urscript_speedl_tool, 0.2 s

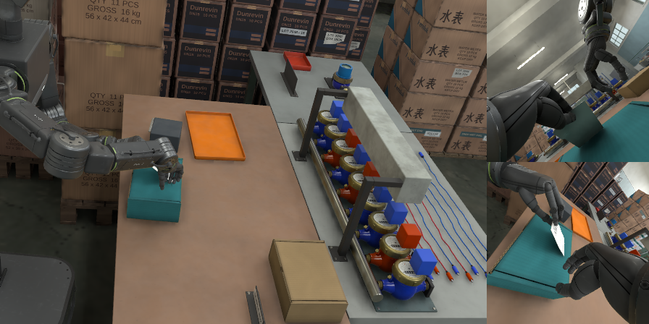R -57 1068 1420, 0 100 0, 25 0 97, 26, tips 13 20 104, 18 59 105, 4 59 105, -11 59 102, -23 61 92. L -120 1061 1526, 85 53 -2, -53 85 1, 0, tips 12 -35 104, 14 -43 105, 3 -43 104, -10 -40 102, -23 -40 91. Base. Camera 2053, 10 55 83, 98 -18 0

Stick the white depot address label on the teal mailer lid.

speedl(in_tool([0.048, 0.170, 0.007, 0.00, 0.00, 0.00]), a=5) # right
rq_move(171) # right
set_thumb([0.000, 0.000, 0.000]) # right
set_index([0.000, 0.000, 0.000]) # right
set_middle([0.000, 0.000, 0.000]) # right
set_ring([0.000, 0.000, 0.000]) # right
set_little([0.000, 0.000, 0.000]) # right
speedl(in_tool([0.003, 0.079, 0.022, 0.00, 0.00, 0.00]), a=5) # left
rq_move(255) # left
set_thumb([0.000, 0.000, 0.000]) # left
set_index([0.000, 0.000, 0.000]) # left
set_middle([-0.002, -0.005, -0.002]) # left
set_ring([0.000, 0.000, 0.000]) # left
set_little([0.000, 0.000, 0.000]) # left
set_base([0.000, 0.000, 0.00])
